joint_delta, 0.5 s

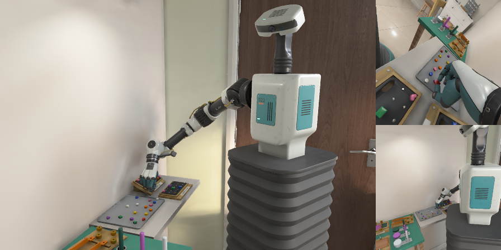R joints -31 64 69 -51 50 76, 277 -492 864, 3 3 -100, 69 72 5, 2, tips 18 33 106, 18 58 108, 7 44 69, -10 41 62, -22 39 56. Torso joints 453. Base. Camera 883 671 1445, -56 -80 -19, -82 57 0

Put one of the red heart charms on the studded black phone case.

R381557472591618245498t500501500i500499500m500500500r500500501l500500500 B500500500
